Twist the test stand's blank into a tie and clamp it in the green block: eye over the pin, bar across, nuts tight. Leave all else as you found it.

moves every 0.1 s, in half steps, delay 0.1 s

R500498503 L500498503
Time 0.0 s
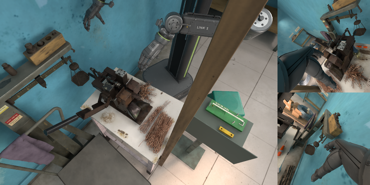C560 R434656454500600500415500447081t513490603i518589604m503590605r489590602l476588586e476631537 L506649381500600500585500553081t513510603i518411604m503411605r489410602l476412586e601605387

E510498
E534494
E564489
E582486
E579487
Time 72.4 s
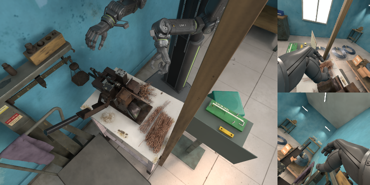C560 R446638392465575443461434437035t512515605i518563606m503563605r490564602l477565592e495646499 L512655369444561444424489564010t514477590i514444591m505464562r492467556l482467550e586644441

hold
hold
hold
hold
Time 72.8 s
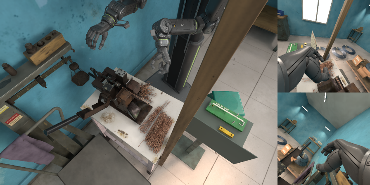C560 R447638394465574443461433437035t512515605i518563606m503563605r490564602l477565592e495646499 L513654370444560444424489565010t514477590i514444591m505464562r492467556l482467550e586644441

hold
hold
hold
hold
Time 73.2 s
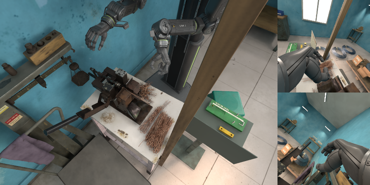C560 R447638393465574443461433437035t512515605i518563606m503563605r490564602l477565592e495646499 L513654369444561444424489564010t514477590i514444591m505464562r492467556l482467550e586644441

L500502494500512492500e510506477
L496506486500526484500
L492508479500536475500e524512444
L492508477501538473500e520508457
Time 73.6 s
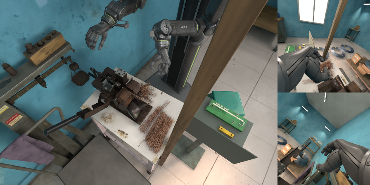C560 R447638393465574443461433437035t512515605i518563606m503563605r490564602l477565592e495646499 L512655368443565450431495572010t514477590i514444591m505464562r492467556l482467550e588645436

L492508477500538471500e511504470
L492508479501538473500e509504473
L492508479501538473500
L492508479501540473500
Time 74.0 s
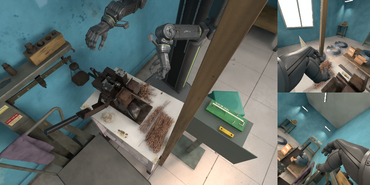C560 R447638393465574443461433437035t512515605i518563606m503563605r490564602l477565592e495646499 L511657365444574463449504586010t514477590i514444591m505464562r492467556l482467550e590646430

L492506477501540473500
L492506477501540473500
L490508478501538473500
L490508480501538473500
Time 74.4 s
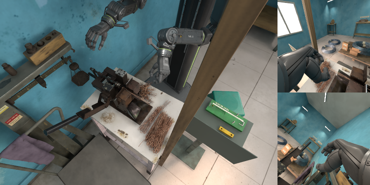C560 R447638393465574443461433437035t512515605i518563606m503563605r490564602l477565592e495646499 L509659361450583476471510595010t514477590i514444591m505464562r492467556l482467550e592647421

L490508480499538473500
L490508480499538473500
L490508478501538473500e499494444
L490508478501538473500e490496457
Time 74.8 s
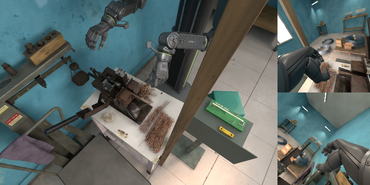C560 R447638393465574443461433437035t512515605i518563606m503563605r490564602l477565592e495646499 L507661358460590485494513599010t514477590i514444591m505464562r492467556l482467550e593646411

L488508480501540473500e485498467
L488508480501540473500e486496462
L489508482501540473500
L488508480501538473500
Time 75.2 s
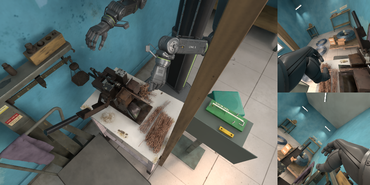C560 R447638393465574443461433437035t512515605i518563606m503563605r490564602l477565592e495646499 L505663354472596494519512598010t514477590i514444591m505464562r492467556l482467550e591646404

L488510480501538473500
L488508480501538473500
L488508480501538473500
L489512482499538473500
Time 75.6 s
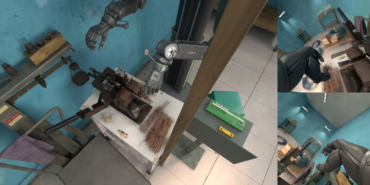C560 R447638393465574443461433437035t512515605i518563606m503563605r490564602l477565592e495646499 L504665351488599499541506591010t514477590i514444591m505464562r492467556l482467550e589643394

L490526484500534477500
L492540488499526482500
L496536493501516489500
hold
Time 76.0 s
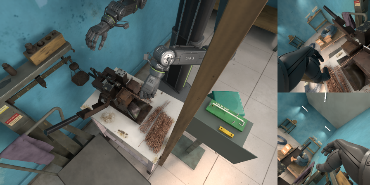C560 R447638393465574443461433437035t512515605i518563606m503563605r490564602l477565592e495646499 L503670348499600500556501583010t514477590i514444591m505464562r492467556l482467550e588641389

hold
hold
hold
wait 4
L499498504
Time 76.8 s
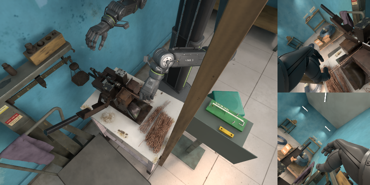C560 R447638393465574443461433437035t512515605i518563606m503563605r490564602l477565592e495646499 L502671348500600500557500582010t514477590i514444591m505464562r492467556l482467550e588641388

hold
hold
hold
hold
L500524500t500499500i500501500
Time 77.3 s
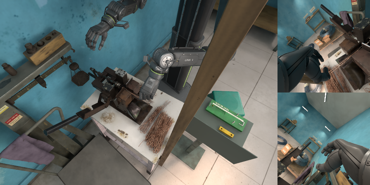C560 R447638393465574443461433437035t512515605i518563606m503563605r490564602l477565592e495646499 L502671349500600500557500582010t514477590i514444591m505464562r492467556l482467550e588641389

L498550499t501496499i501504499m500500498r500499498l500500499
L498570499499500498500t500499500i500501500m500499500r500499500l501500500
L498572499m500500501
L498562499r500500501l500500501
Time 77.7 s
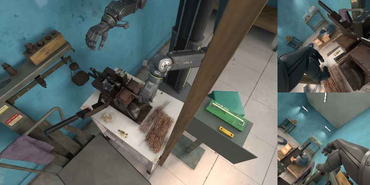C560 R447638393465574443461433437035t512515605i518563606m503563605r490564602l477565592e495646499 L502681348500600500557500582008t514475590i515446591m505463562r492466555l482467550e587642390

L500550500
L501530502
hold
hold
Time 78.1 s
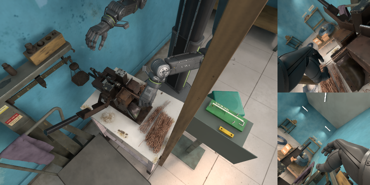C560 R447638393465574443461433437035t512515605i518563606m503563605r490564602l477565592e495646499 L501687348500600500557500582009t514476590i515445591m505464562r492466556l482467550e586642392

hold
Lt500497500i500502500
Lt500495500i500505500
hold
Li500505500
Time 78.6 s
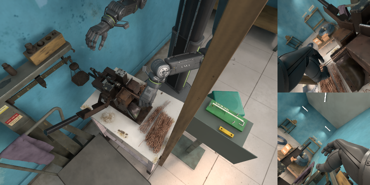C560 R447638393465574443461433437035t512515605i518563606m503563605r490564602l477565592e495646499 L501687348500600500557500582003t514472590i515449592m505464562r492466556l482467550e586642392

Li500505500
Li500505500
Lt500498500i501505500
Lt500497500i501505500
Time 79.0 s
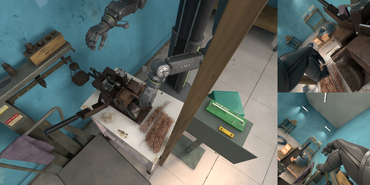C560 R447638393465574443461433437035t512515605i518563606m503563605r490564602l477565592e495646499 L501687348500600500557500582000t514471591i515454592m505464562r492466556l482467550e587642392

Lt500501500i500501500
Lt500498498i500503498m500500499r500500499l501500499
Lt501496497i501504496m500500497r500500497l501500498
Li501503497
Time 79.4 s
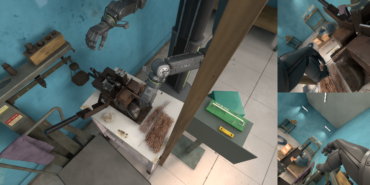C560 R447638393465574443461433437035t512515605i518563606m503563605r490564602l477565592e495646499 L501687348500600500557500582000t514471590i516455592m505464561r492466554l482467549e587642392

Lt501495498i501504498m500500497l500500498
Lm500500497r500500498l500500498
Lr500500498
L501500502
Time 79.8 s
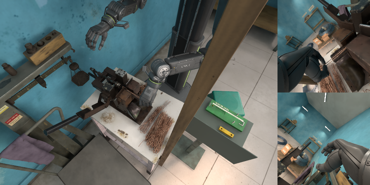C560 R447638393465574443461433437035t512515605i518563606m503563605r490564602l477565592e495646499 L501687348500600500557500582000t515471590i516455592m505464558r492466552l482467547e587642392

Lm500500497r500500498l500499498
L501494502
L502484501501500504500
L502470501505500509500m500499499r500499498l500499499e513494488
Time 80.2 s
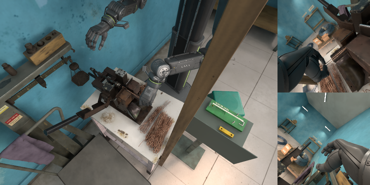C560 R447638393465574443461433437035t512515605i518563606m503563605r490564602l477565592e495646499 L501687348500600500557500582000t515471590i516455592m505464555r492466550l482466545e587642392

L504456499511500518500
L504456499513500519500
L504470499
hold
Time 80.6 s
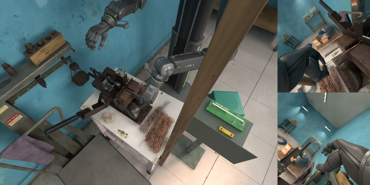C560 R447638393465574443461433437035t512515605i518563606m503563605r490564602l477565592e495646499 L501680348491599506557500582000t515470590i516455592m505463554r492465548l482465544e590641390

hold
L501498502
hold
L501492502
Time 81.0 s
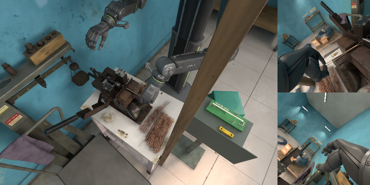C560 R447638393465574443461433437035t512515605i518563606m503563605r490564602l477565592e495646499 L501680348490599507557500582000t515470590i516455592m505463554r492465548l482465544e590641390

L505462503
L514430505
L545422515501504502500
L583440525501506502500
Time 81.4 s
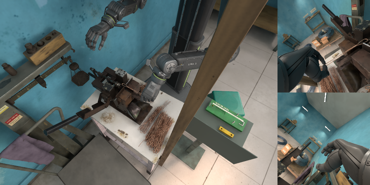C560 R447638393465574443461433437035t512515605i518563606m503563605r490564602l477565592e495646499 L504672348490599507557500582000t515470590i516455592m505463554r492465548l482465544e593640388

L615466533502508501500
L632486537502508501500
L638498535502508501500
L641504530502506501500
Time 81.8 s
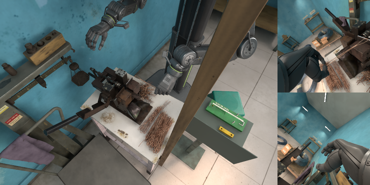C560 R447638393465574443461433437035t512515605i518563606m503563605r490564602l477565592e495646499 L524667354489599508560500580000t515470590i516455592m505463554r492465548l482465544e614635392

L638512521502506501500
L637522509
L635532495
L635540484501502502500
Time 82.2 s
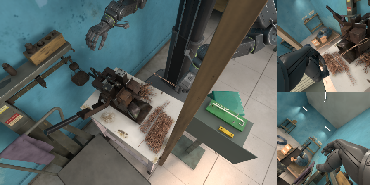C560 R447638393465574443461433437035t512515605i518563606m503563605r490564602l477565592e495645499 L546671356488599510563500578000t515470590i516455592m505463554r492465548l482465544e636622398

L633546479
L632546475500500500500
L630548475
L630546473
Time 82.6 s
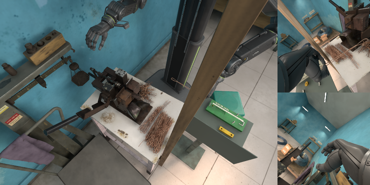C560 R447638393465574443461433437035t512515605i518563606m503563605r490564602l477565592e495645499 L568678351487599510563500578000t515470590i516455592m505463554r492465548l482465544e648607401

L630548473
L628546474500500500500e521424463
L618542477e513450478
L606538478e508478498
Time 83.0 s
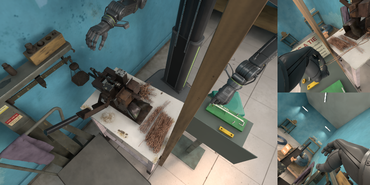C560 R447638393465574443461433437035t512515605i518563606m503563605r490564602l477565592e495646499 L590687347487599511563500577000t515470590i516455592m505463554r492465548l482465544e652594397

L603536476499498498500e504520536
L610538477e494566576
L616544475e479594584
L613552472e465594555
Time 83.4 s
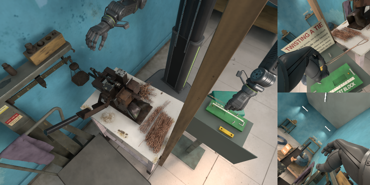C560 R447638393465574443461433437035t512515605i518563606m503563605r490564602l477565592e495646499 L608693342488599511562499578000t515470590i516455592m505463554r492465548l482465544e651602406

L600560463499502502500e454588512
L582568451e443582472
L561568450
L536546463
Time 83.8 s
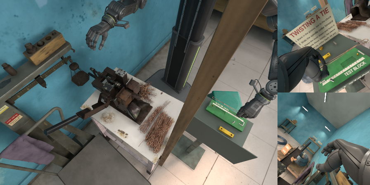C560 R447638393465574443461433437035t512515605i518563606m503563605r490564602l477565592e495646499 L623704335486598511563501578000t515470590i516455592m505463554r492465548l482465544e643616405

hold
L503504497
hold
hold
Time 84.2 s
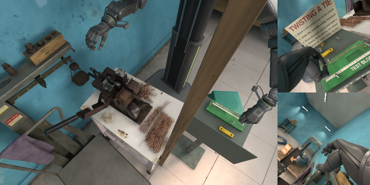C560 R447638393465574443461433437035t512515605i518563606m503563605r490564602l477565592e495646499 L625707333487599511563500578000t515470590i516455592m505463554r492465548l482465544e640619402

hold
hold
hold
L499510502500498500500
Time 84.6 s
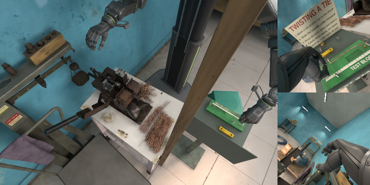C560 R447638393465574443461433437035t512515605i518563606m503563605r490564602l477565592e495646499 L625707333487599511563500578000t515470590i516455592m505463554r492465548l482465544e640619402

L495524505501498502500
L494534508501496502500
L493536506501496502500
L497526503
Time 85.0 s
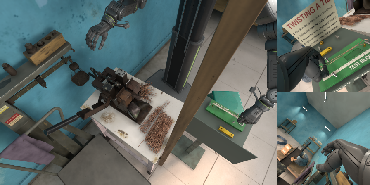C560 R447638393465574443461433437035t512515605i518563606m503563605r490564602l477565592e495646499 L624712333486598511562500579000t515470590i516455592m505463554r492465548l482465544e636622401

hold
L499502502
hold
hold
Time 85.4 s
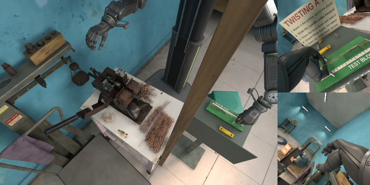C560 R447638393465574443461433437035t512515605i518563606m503563605r490564602l477565592e495646499 L624714333485598511561500579000t515470590i516455592m505463554r492465548l482465544e635624400

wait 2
L501498504
L501500504501502502500
L499508504
L499514502
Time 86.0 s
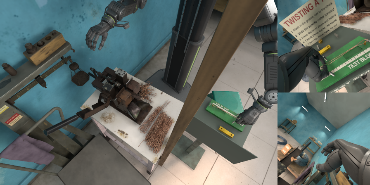C560 R447638393465574443461433437035t512515605i518563606m503563605r490564602l477565592e495646499 L624714334485598511561500579000t515470590i516455592m505463554r492465548l482465544e634624400

L501520502
L499520502t500497499r500499500
L499516502t500499499i500501499r500499500
Lt500501500i500499500r500501500
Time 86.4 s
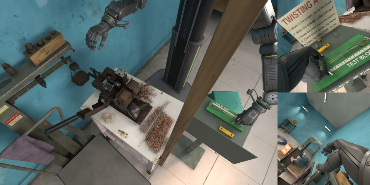C560 R447638393465574443461433437035t512515605i518563606m503563605r490564602l477565592e495646499 L624717334484598511562501579000t515470590i516455592m505463554r492465548l482465544e631626398

Lt500501500i500498500r500501500
Lt500502500i500497500
Lt500503500i500497500
Lt500504500i499495500
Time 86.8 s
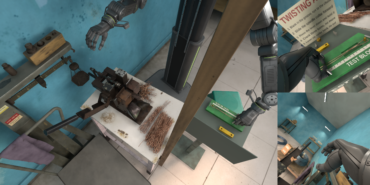C560 R447638393465574443461433437035t512515605i518563606m503563605r490564602l477565592e495646499 L624718334485598511562501579002t515472590i516453592m505463554r492466549l482465544e631626398

Lt500502500
Li499496500
Lt500499500i500498500
Li501500500
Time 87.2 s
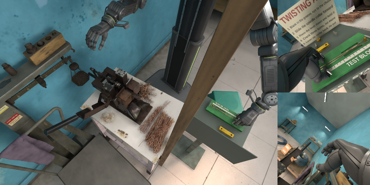C560 R447638393465574443461433437035t512515605i518563606m503563605r490564602l477565592e495646499 L624718334485598511562501579006t515474590i515448592m505463554r492466549l482465544e631626398

hold
Li500502500
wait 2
L501472502
L501448498499500498500t500502500i500497500m500500501r500500501l500500501
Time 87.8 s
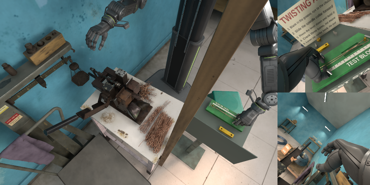C560 R447638393465574443461433437035t512515605i518563606m503563605r490564602l477565592e495646499 L624718334485598511562500579005t515474590i515450592m505463554r492466549l482465544e631626398

L500434484494500491500i500496500m500501504r500500502l500500502
L497438468490502484500m500501506r500499504l500502504
L495452452484502479500i499499500m500500505r500500503e532460489
L495468443481504476500m500500504r500500503l500500502
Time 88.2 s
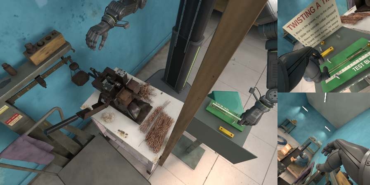C560 R447638393465574443461433437035t512515605i518563606m503563605r490564602l477565592e495646499 L624708329492599507562499578008t515475590i515446592m505464560r492465552l482467548e639619401

L497482457485502483500l501500501
Lr500500502l501500501
L498496494m500500501
Ll500500501
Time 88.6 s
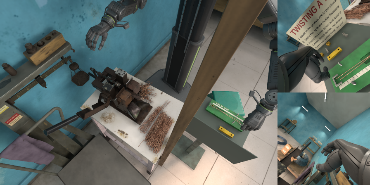C560 R447638393465575443461433437035t512515605i518563606m503563605r490564602l477565592e495646499 L624706323500600501563500578008t515475590i515446592m505464562r492465554l482467549e640617398

Lr500501501
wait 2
L501498502
R499504502
R499510502e500510500 L501496502e508498500
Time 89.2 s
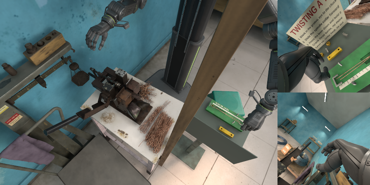C560 R447638393465574443461433437035t512515605i518563606m503563605r490564602l477565592e495646499 L624706323500600501563500578008t515476590i515446592m505464562r492466555l482467550e640617398

R499520504e500520500 Le517500502
R501528504e499532498 Le523502502
R501536502e499540498 Le526504503
R501542502e499546498 Le528506503
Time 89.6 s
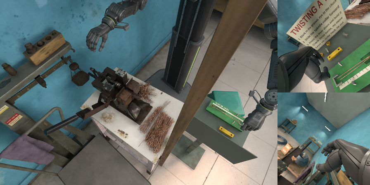C560 R447642393465574443461433437035t512515605i518563606m503563605r490564602l477565592e495650499 L624706323500600501563500578008t515476590i515446592m505464562r492466555l482467550e643617398

R499546502e499550498 Le528506505
R499550502e500552500 Le528506503
R499550502e500552500 Le526508503
R501548502e500550500 Le521508503
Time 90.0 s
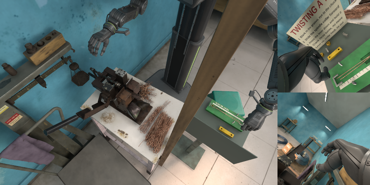C560 R447650393465574443461433437035t512515605i518563606m503563605r490564602l477565592e495658499 L624705323500600500563500578008t515476590i515446592m505464562r492466555l482467550e648618399

R501544504e502546499 Le519508503
R501538504e502540499 Le515508502
R499532504e502532499 L499500502e511508501
R499522502e500524500 L499500502e507506502
